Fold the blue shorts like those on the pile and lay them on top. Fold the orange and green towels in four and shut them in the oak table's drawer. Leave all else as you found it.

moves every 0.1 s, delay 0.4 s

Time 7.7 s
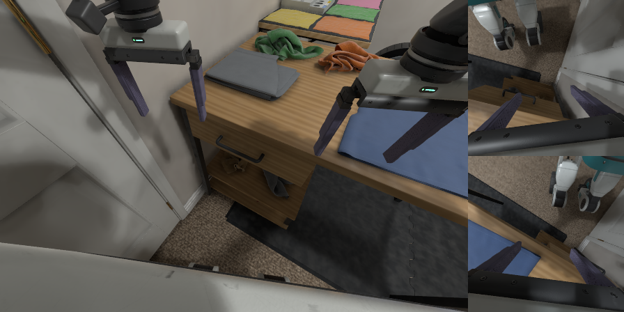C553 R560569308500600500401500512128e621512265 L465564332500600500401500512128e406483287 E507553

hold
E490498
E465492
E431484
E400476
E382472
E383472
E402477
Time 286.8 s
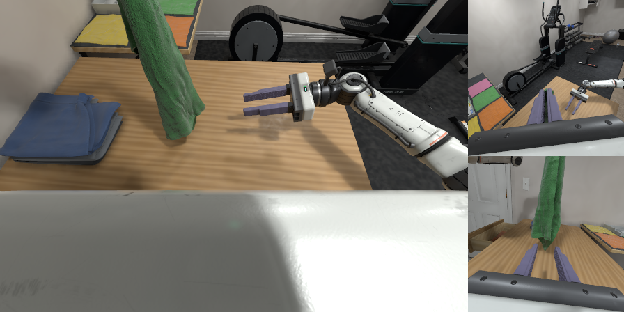C564 R507593343403524503503500600043e610571276 L463487345561553559570500428007e380508277 E500563

hold
hold
hold
hold
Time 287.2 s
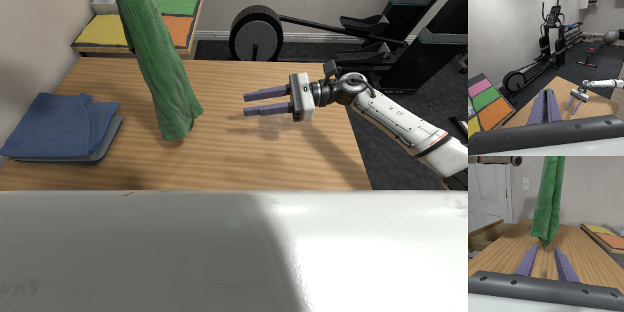C564 R507593343403524503503500600043e610571276 L463487345561553559570500428007e380508277 E500563

hold
hold
hold
hold
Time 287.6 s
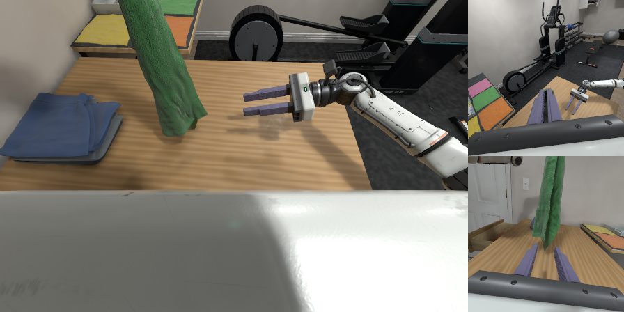C564 R507593343403524503503500600043e610571276 L463487345561553559570500428007e380508277 E500563

hold
hold
hold
hold
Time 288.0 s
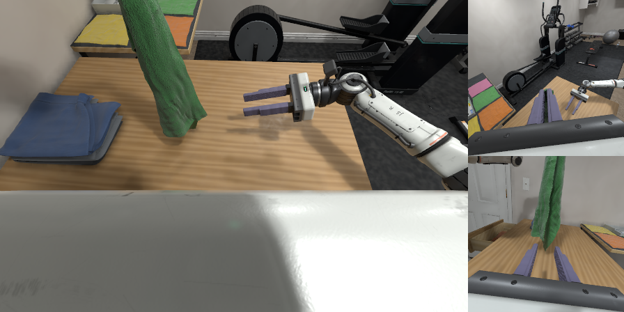C564 R507593343403524503503500600043e610571276 L463487345561553559570500428007e380508277 E500563

hold
hold
hold
hold
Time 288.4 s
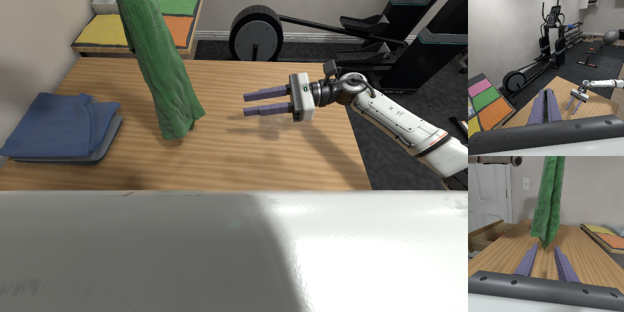C564 R507593343403524503503500600043e610571276 L463487345561553559570500428007e380508277 E500563

hold
hold
hold
hold
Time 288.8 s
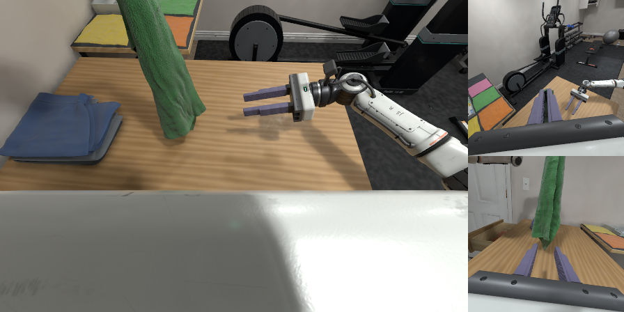C564 R507593343403524503503500600043e610571276 L463487345561553559570500428007e380508277 E500563

hold
hold
hold
hold
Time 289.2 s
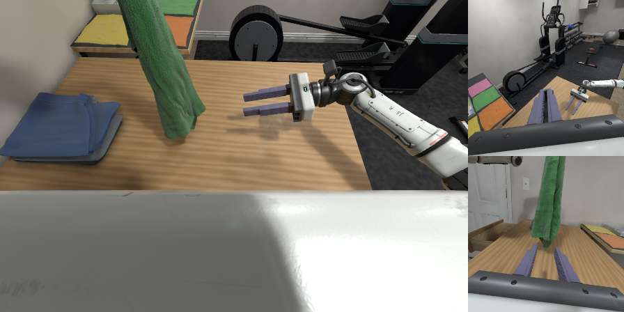C564 R507593343403524503503500600043e610571276 L463487345561553559570500428007e380508277 E500563

hold
hold
hold
hold
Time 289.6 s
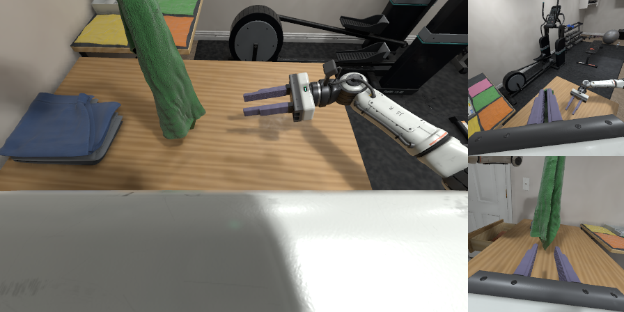C564 R507593343403524503503500600043e610571276 L463487345561553559570500428007e380508277 E500563

hold
hold
hold
hold
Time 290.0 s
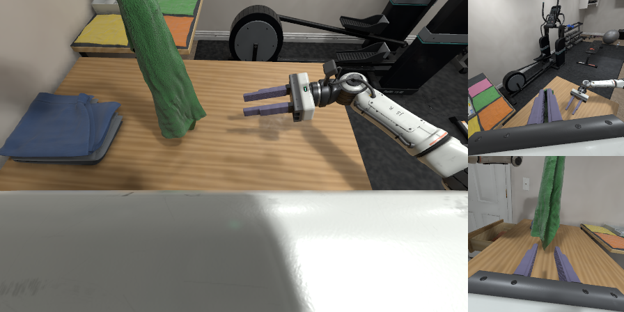C564 R507593343403524503503500600043e610571276 L463487345561553559570500428007e380508277 E500563

hold
hold
hold
R497500502500499500500
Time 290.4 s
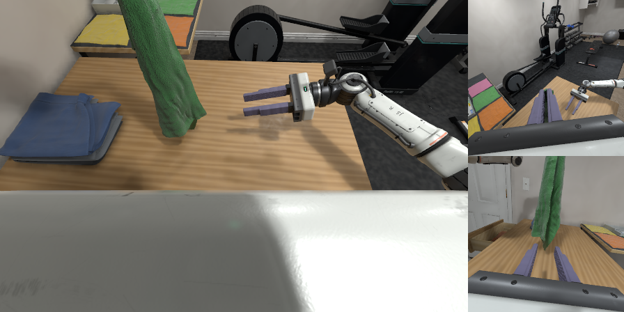C564 R507593343403524503503500600043e610571276 L463487345561553559570500428007e380508277 E500563

R494500504500498500500
R491501506500496500500
R488501507500495500500
R485501508500495500500
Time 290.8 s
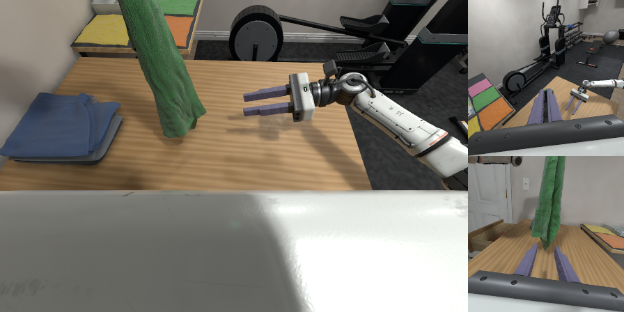C564 R507593343403524503503500600043e610571276 L463487345561553559570500428007e380508277 E500563

R483501508500494500503
R482501507500493500500
R481502506500493500500
R481503505500494501500
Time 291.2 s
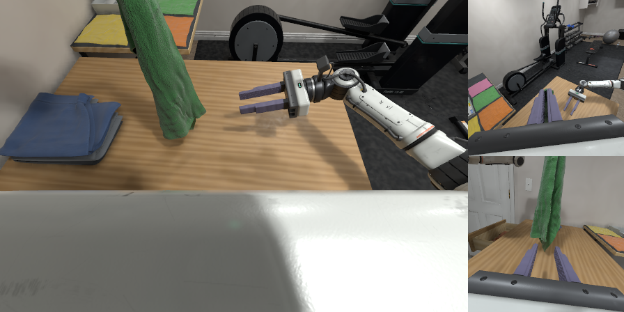C564 R503593345403524498498500600043e605571281 L463487345561553559570500428007e380508277 E500563

R481503504500494501500
R481502503500493500500
R480503501500493500500
R480503500500496500500
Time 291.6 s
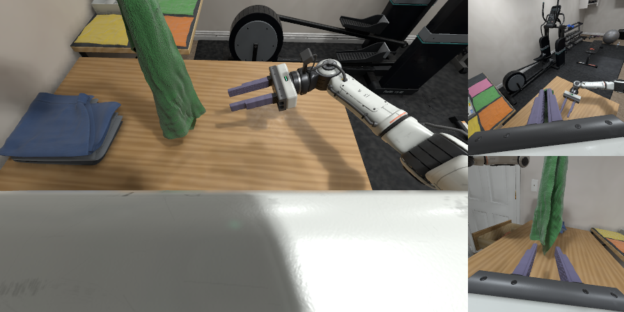C564 R494594348404523487486500599046e591571291 L463487345561553559570500428007e381508277 E500563

R480504499500498500500
R481504499
R480504497
R481504496
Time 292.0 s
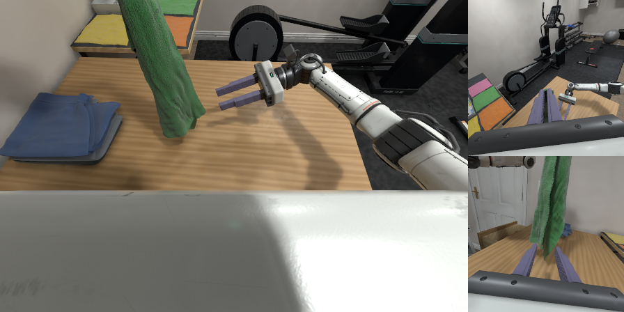C564 R487595349405522478477500597046e581569296 L463487345561553559570500428007e381508277 E500563

R482505494
R484505494
R487504495
R491502497
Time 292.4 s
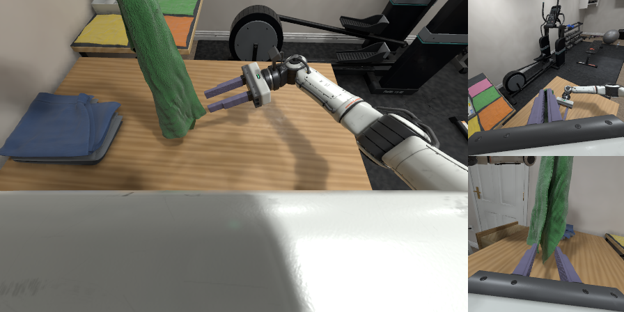C564 R478596348406522476475500597046e574569298 L463487345561553559570500428007e381508277 E500563

R494501497
R497501498
hold
hold
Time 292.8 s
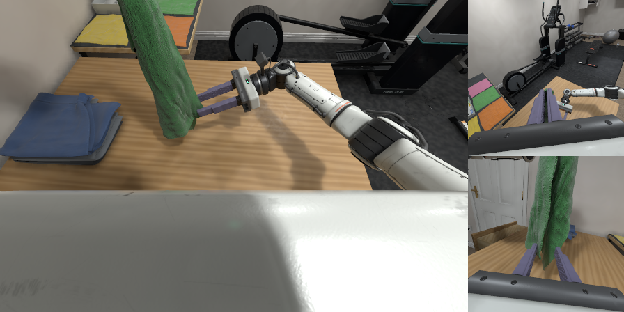C564 R471598346406522476475500597046e571571297 L463487345561553559570500428007e381508277 E500563

hold
hold
hold
hold
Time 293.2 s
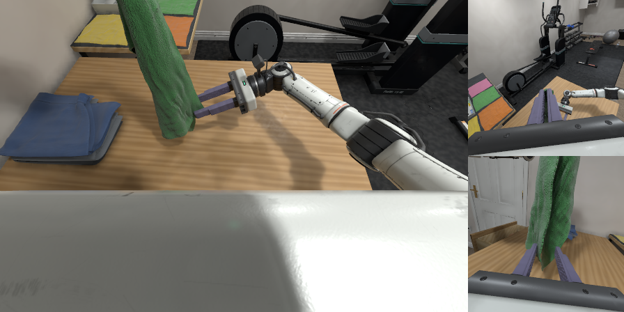C564 R469599345405522476475500597046e571572297 L463487345561553559570500428007e380508277 E500563

hold
hold
hold
hold
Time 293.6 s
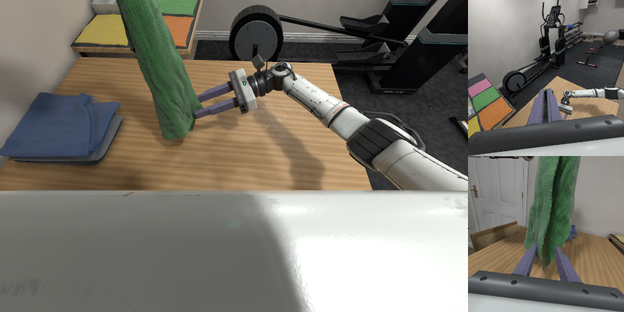C564 R470599345405522476475500597046e571572297 L463487345561553559570500428007e380508277 E500563

hold
hold
hold
hold
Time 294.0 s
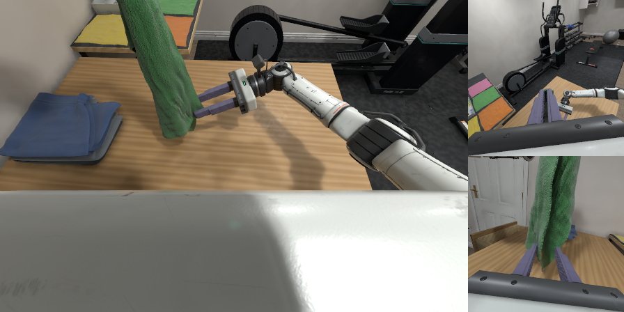C564 R470599345405522476475500597046e571572297 L463487345561553559570500428007e380508277 E500563

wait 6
R500500499500500500491
R500500499500500500482
R501500499
R501500498500500500485
hold
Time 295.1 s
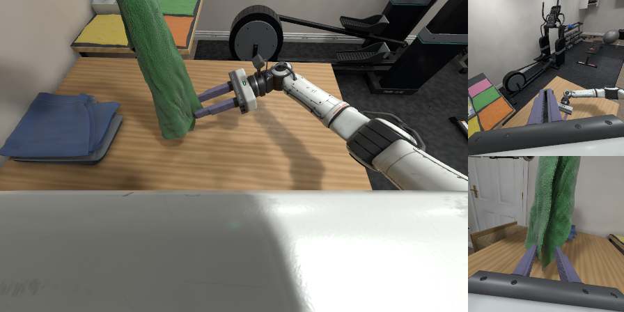C564 R470599345405522476475500597046e571572297 L463487345561553559570500428007e380508277 E500563

R501501498500500500490
hold
R500500498500500500495
hold
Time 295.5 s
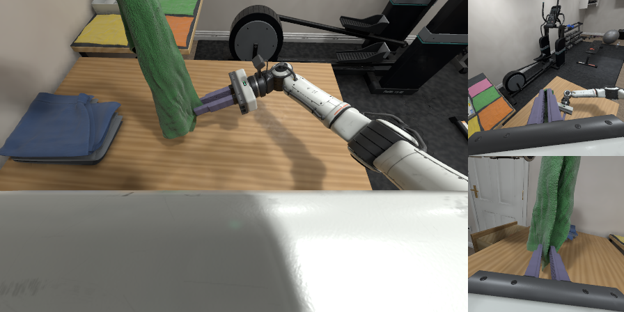C564 R470599344405522476475500597019e571572297 L463487345561553559570500428007e380508277 E500563

R500500499
R501500499
hold
hold
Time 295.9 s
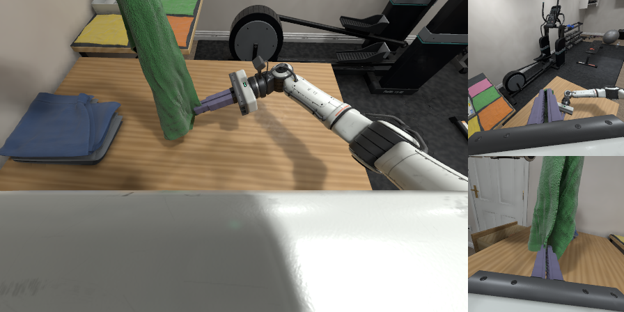C564 R470599344405522476475500597004e572572296 L463487345561553559570500428007e380508277 E500563

hold
hold
hold
hold
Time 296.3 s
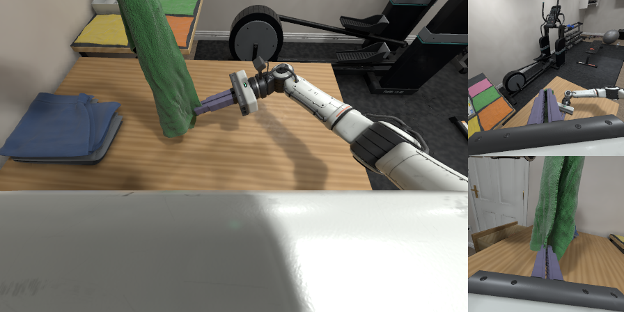C564 R470599343405522476475500597004e573573296 L463487345561553559570500428007e380508277 E500563

hold
hold
hold
hold
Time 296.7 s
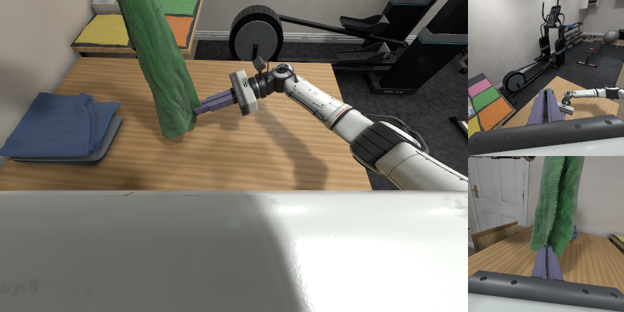C564 R470599343405522476475500597004e573573296 L463487345561553559570500428007e380508277 E500563

hold
hold
hold
hold
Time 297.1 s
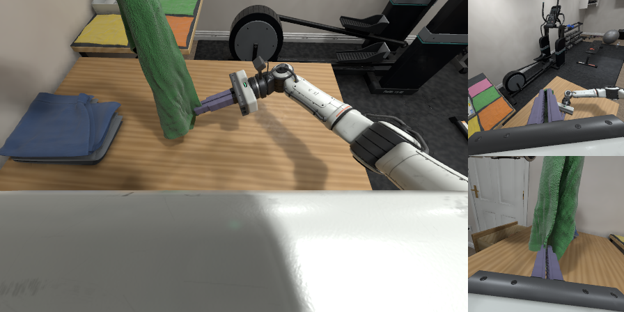C564 R470599343405522476475500597004e573573296 L463487345561553559570500428007e380508277 E500563

hold
hold
hold
hold
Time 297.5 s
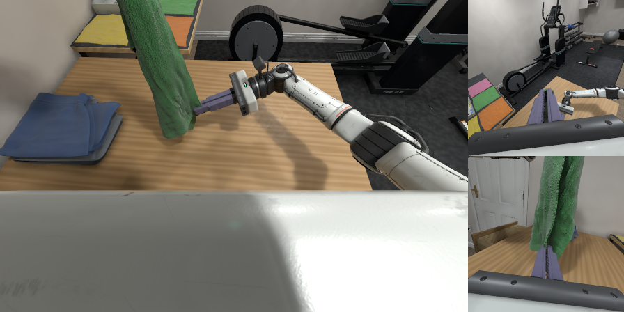C564 R470599343405522476475500597004e573573296 L463487345561553559570500428007e380508277 E500563

hold
hold
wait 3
R505498500500500498500 L499500500500501501500
R511497499501501496500 L498500499499502501500
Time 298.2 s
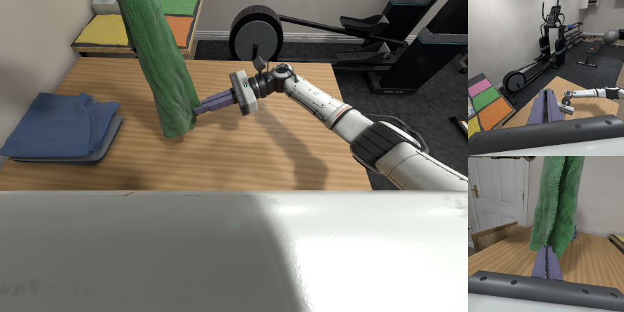C564 R470599343405522476475500597004e573573296 L463487345561553559570500428007e380508277 E500563

R518494497502502495500 L497500498499503501500
R523492496502502494500 L496500498499505502500
R527491496502502492500 L496501498499506502500
R529490495502502491500e535482496 L496501498498506502500
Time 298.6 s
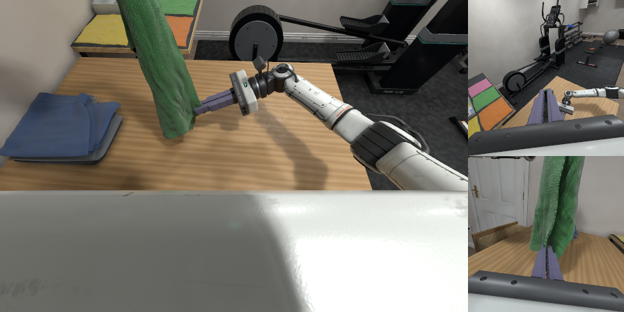C564 R471598343406523476475500597004e574572296 L463487345561553559569500428007e381508277 E500563

R531489495502502491500 L495500496498506502500
R531488495502502491500 L495499496499506502500
R530488494503502491500 L495500497499506502500
R530488494503502491500 L495501497498506502500
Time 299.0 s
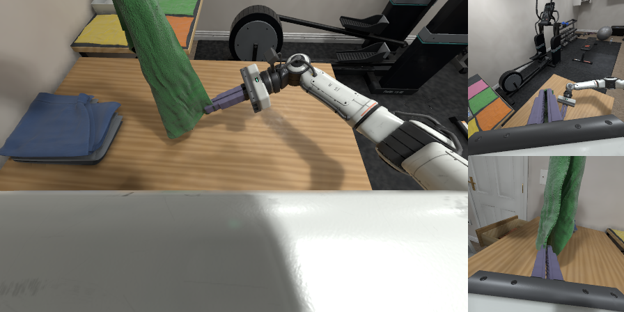C564 R480595342408533480479499598004e586569294 L461487344563555554565501424007e381508278 E500563

R530487495502502491500 L495501496498506502500
R530486495502502491500 L495501496498506502500
R529486494502502491500 L495502496499506503500
R529486494502503492500 L496503496499505503500
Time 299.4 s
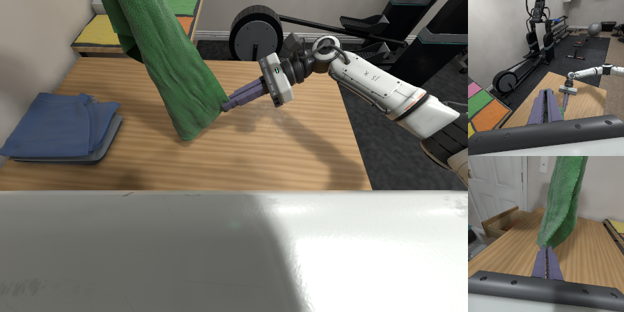C564 R493590340413546485482498598004e600561292 L459487343566558547557501418007e382508279 E500563

R529485494501502492500 L496505495499505503500
R528484493501502492500 L495507495499505502500
R528484493501502492500 L495509496499504502500
R528484493501502493500 L495510496499504503500
